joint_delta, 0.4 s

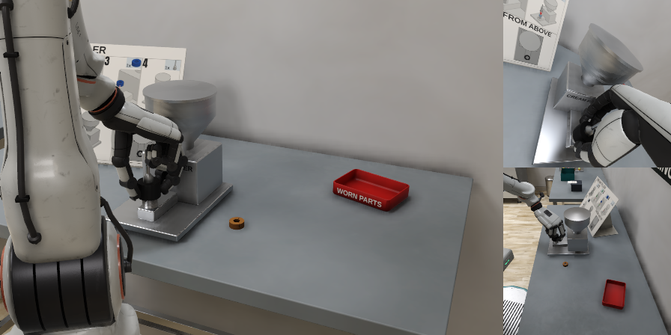R joints -52 -4 130 -62 53 80, 422 289 85, 0 0 -100, 99 -17 0, 35, tips 23 38 177, 34 94 178, 8 94 177, -15 61 80, -31 59 72. Torso joints 465. Base. Camera -225 -498 566, 71 58 -40, 64 -77 1

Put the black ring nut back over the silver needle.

R477546449490622579485t500512497i499492498m500496499r500500500l501499500 B500500500
